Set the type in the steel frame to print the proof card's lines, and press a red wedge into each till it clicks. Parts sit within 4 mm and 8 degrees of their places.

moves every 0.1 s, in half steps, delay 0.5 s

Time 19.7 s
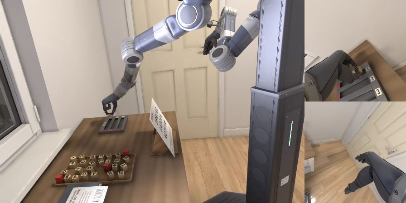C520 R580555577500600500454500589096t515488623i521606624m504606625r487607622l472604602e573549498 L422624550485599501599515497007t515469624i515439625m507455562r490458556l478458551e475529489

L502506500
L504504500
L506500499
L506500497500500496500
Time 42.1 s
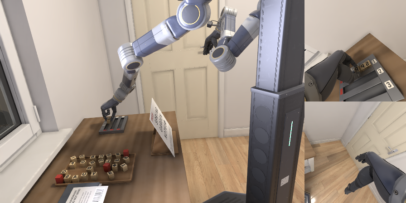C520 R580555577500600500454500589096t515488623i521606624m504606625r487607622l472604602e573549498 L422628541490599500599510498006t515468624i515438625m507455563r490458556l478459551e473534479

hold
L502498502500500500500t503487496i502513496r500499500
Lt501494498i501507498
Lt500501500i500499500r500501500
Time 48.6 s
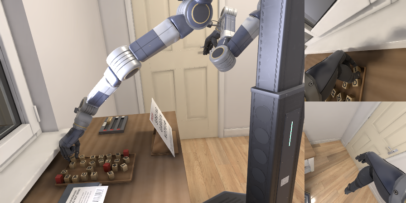C520 R580555577500600500454500589096t515488623i521606624m504606625r487607622l472604602e573549498 L398630454500600500581500559005t515468624i515438625m507456570r491460562l479460556e472531434

L535490615499524506500m500500497r500499498l500499498e484500542
L537498617499524506500e485506550
L537500615499524506500e487510555
L537498613499524506500m499499499r500499499e488510561
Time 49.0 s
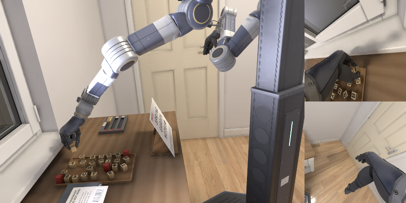C520 R580555576500600500454500589096t515488623i521606624m504606625r487607622l472604602e573549498 L400618460498600500585502552005t515467624i515438625m507456567r490460559l479459554e471524429

L537498615499524506500e490510567
L537498615499524506500e493510573
L537498615499524506500e497510575
L537500613499524506500e501510578
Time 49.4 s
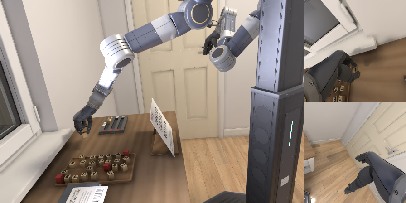C520 R580555577500600500454500589096t515488623i521606624m504606625r487607622l472604602e573549498 L407616485494600499593506535005t515467624i515438625m507456564r490459557l478458551e468523436

L534506607498524504500
L531514598498522504500
L522524568498516504500
L513532533498510504500
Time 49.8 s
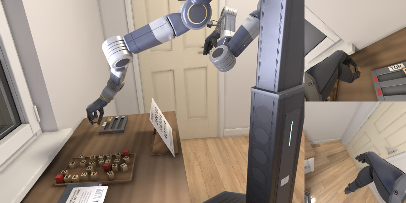C520 R580555577500600500454500589096t515488623i521606624m504606625r487607622l472604602e573549498 L414616510489599499598511518006t515467624i515438625m506455563r490458556l478458551e466525450

L505524510
hold
L502498498
hold
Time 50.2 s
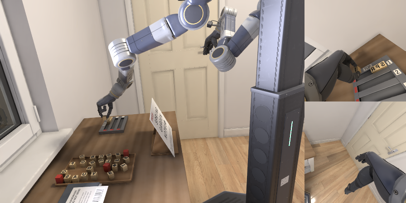C520 R580555577500600500454500589096t515488623i521606624m504606625r487607622l472604602e573549498 L421620534486599500599514500006t515467624i515438625m506455563r490458556l478458551e468529470

hold
L504498500e505512493
Le512530483
Le518542478
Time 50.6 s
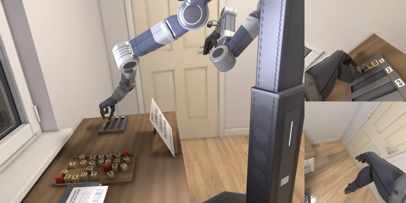C520 R580555576500600500454500589096t515488623i521606624m504606625r487607622l472604602e573549498 L421624535485599499599515498006t515467624i515438625m506455563r490458556l478458551e470531472

Le524546480
Le526546481
Le529544485
Le531544489
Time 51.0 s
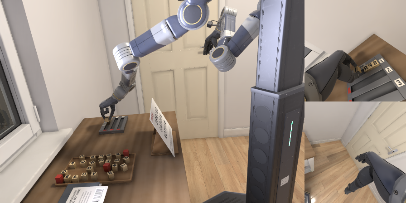C520 R580555577500600500454500589096t515488623i521606624m504606625r487607622l472604602e573549498 L422624536485599500599515498006t515467624i515438625m506455563r490458556l478458551e470532471

Le533542493
Le536540497
Le536536501
Le537534505
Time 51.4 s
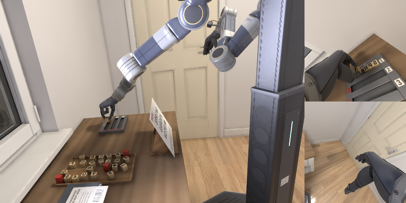C520 R580555576500600500454500589096t515488623i521606624m504606625r487607622l472604602e573549498 L422623536485599500599515498006t515467624i515438625m506455563r490458556l478458551e474542466

Le537532509
Le537530511
Le537526513
Le531520513
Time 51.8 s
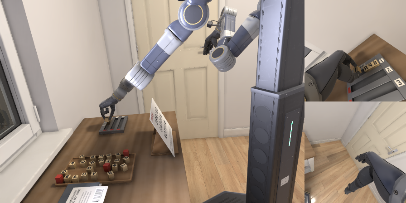C520 R580555577500600500454500589096t515488623i521606624m504606625r487607622l472604602e573549498 L422623536485599500599515498006t515467624i515438625m506455563r490458556l478458551e484553464

hold
hold
hold
L502500500500498500500
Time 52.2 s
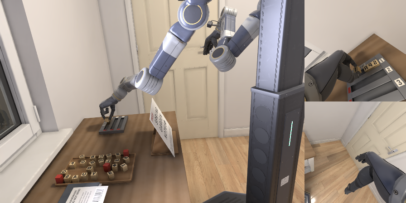C520 R580555577500600500454500589096t515488623i521606624m504606625r487607622l472604602e573549498 L421623535485599500599515498006t515467624i515438625m506455563r490458556l478458551e490558465

L502504502502490500500
L502506504504484502500
L502508504504484502500
L502508502502490500500
L502508500500496500500
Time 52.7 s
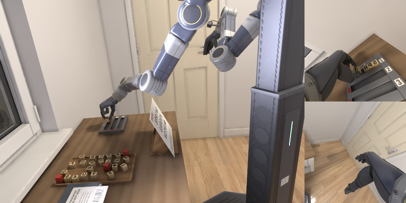C520 R580555577500600500454500589096t515488623i521606624m504606625r487607622l472604602e573549498 L422623535484599500599516498006t515467624i515438625m506455563r490458556l478458551e494561467

L502508500
L502506500
L504504502
L506502501
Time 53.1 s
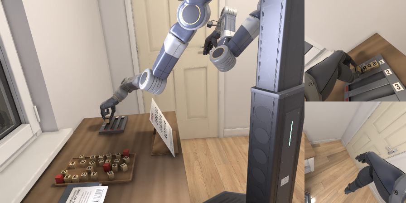C520 R580555577500600500454500589096t515488623i521606624m504606625r487607622l472604602e573549498 L421626536484599500598516508006t515467624i515438625m506455563r490458556l478458551e493560471

L506502499500500496500
L502504498499500488500
L496506498498500482500
L494508499500500480500
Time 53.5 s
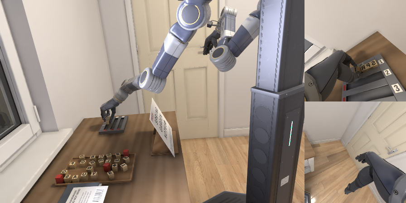C520 R580555577500600500454500589096t515488623i521606624m504606625r487607622l472604602e573549498 L421628536484599500598516509006t515467624i515438625m506455563r490458556l478458551e493559472

L494510501500500482500
L498510504
L503510506
hold
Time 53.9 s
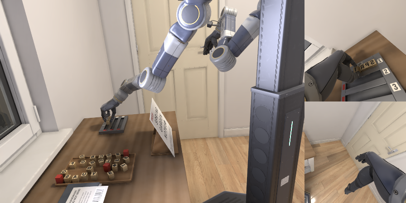C520 R580555576500600500454500589096t515488623i521606624m504606625r487607622l472604602e573549498 L422628537490599500599510509006t515467624i515437625m506455563r490458556l478458551e492558474

L504500502500500500500
hold
hold
Lt502491498i501509498r500499500
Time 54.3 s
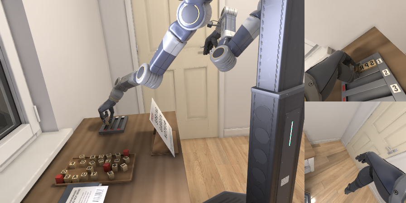C520 R580555576500600500454500589096t515488623i521606624m504606625r487607622l472604602e573549498 L421629537500600500600500509005t514467624i515437625m506455563r490458556l478458551e490556477

Lt500498500i500501500r500499500
Lt500501500i500499500r500501500
Lt500502500i500497500r500501500
Lt500503500
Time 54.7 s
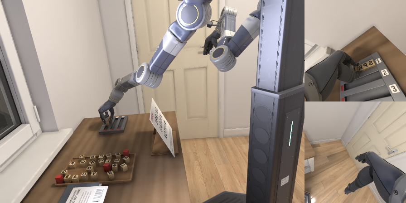C520 R580555576500600500454500589096t515488623i521606624m504606625r487607622l472604602e573549498 L421630538500600499600500509005t513467624i515437625m506455563r490458556l478458551e490555478

Li500498500
Li500498500
hold
L504492498500502500500t501502500
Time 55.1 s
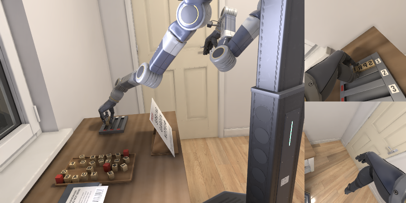C520 R580555577500600500454500589096t515488623i521606624m504606625r487607622l472604602e573549498 L421630538500600500600500509007t513468624i515436625m506455563r490458556l478458551e490555478

L504474496500508500500
L507456485500520500500t501503500i500501500m500501504r500501502l500501501
L516454458500538500500t501502500i500501500m500501507r500501506l500500503
L526458435500552500500m500501507r500501505l500501503
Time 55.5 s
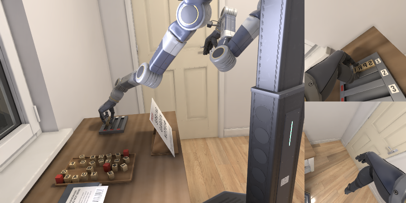C520 R580555577500600500454500589096t515488623i521606624m504606625r487607622l472604602e573549498 L421630538500600500600500509009t513469624i515434625m506455563r490458556l478458551e490555478

L533472421500562500500m500500505l501503504e554540394
L538488412500566498500m500500504r500500502l501502504e563532404
L540496408500566498500l501501503e565524418
L538498410500566500500m500500502r500500502
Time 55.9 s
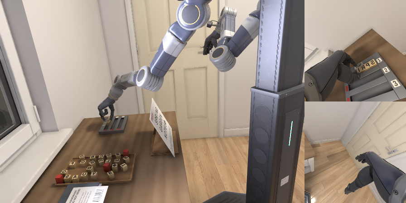C520 R580555577500600500454500589096t515488623i521606624m504606625r487607622l472604602e573549498 L422624536500600499600500498012t514472624i515433625m506456565r491459557l478459552e491557472

L538500408500568500500m500499502r499500502l500500502
L537500404502570498500
L539498400502572498500r500500502
L540498394500576498500e513492467
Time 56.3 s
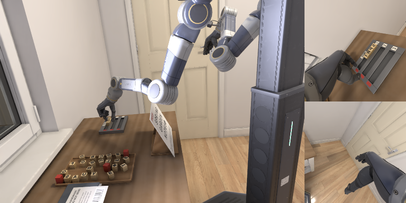C520 R580555576500600500454500589096t515488623i521606624m504606625r487607622l472604602e573549498 L429620516500600499586499448012t514473624i515434625m506457573r491460563l479461557e506567446

L544500389500578498500r500500501e505498487
L546500389500580498500e492498499
L546498389500582498500e480494502
L544498389500582496500e470490501
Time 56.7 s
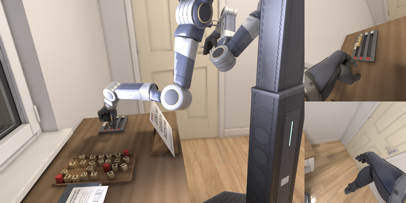C520 R580555577500600500454500589096t515488623i521606624m504606625r487607622l472604602e573549498 L436619498500600500555500416013t514473624i515434625m506456574r490460565l479461559e514568437

L544500389498580496500e468490499
L544502393498578496500e471486491
L541506400500572496500
L531516425500556498500
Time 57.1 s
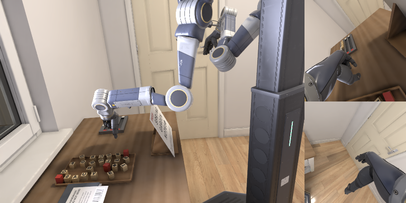C520 R580555577500600500454500589096t515488623i521606624m504606625r487607622l472604602e573549498 L446619472498600500491500400013t514473624i515434625m506456574r490460566l479461559e516568433

L520524454498536498500
L512518479496518498500
L505506493498506498500
hold
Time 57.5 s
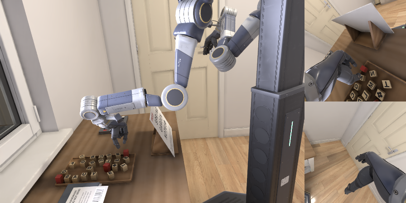C520 R580555577500600500454500589096t515488623i521606624m504606625r487607622l472604602e573549498 L454620452499600501444500417013t514473624i515434625m506456574r490460566l479461559e512566433

hold
hold
L502500502
L501504506
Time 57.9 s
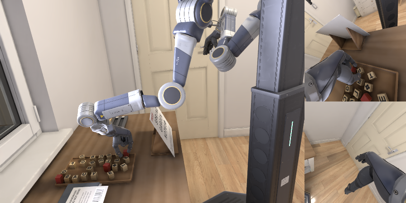C520 R580555577500600500454500589096t515488623i521606624m504606625r487607622l472604602e573549498 L458624444500600500426500433013t514473624i515434625m506456574r490460566l479461559e509564429

L503506510
L503506506
L502508500
L502510498
L502510498
L502510500
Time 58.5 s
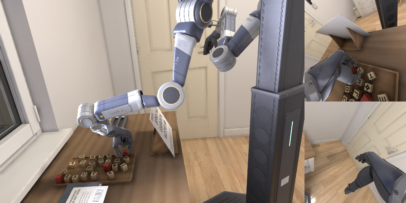C520 R580555576500600500454500589096t515488623i521606624m504606625r487607622l472604602e573549498 L457625444500600500426500433013t514473624i515434625m506456574r490460566l479461559e509564430

L502510500
L504510500
L502510500
L502510500
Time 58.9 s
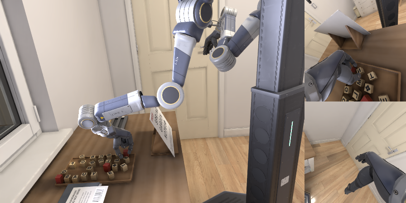C520 R580555577500600500454500589096t515488623i521606624m504606625r487607622l472604602e573549498 L457627445501600500426500433013t514473624i515434625m506456574r490460566l479461559e508564430

L502506500
L502502500
hold
hold
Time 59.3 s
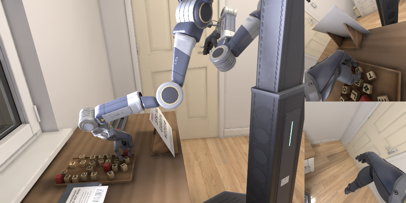C520 R580555577500600500454500589096t515488623i521606624m504606625r487607622l472604602e573549498 L457629445500600500426500433013t514473624i515434625m506456574r490460566l479461559e508564430

Lt501498500i500501500
Lt501496500i500504500
hold
Lt500496500i500504500
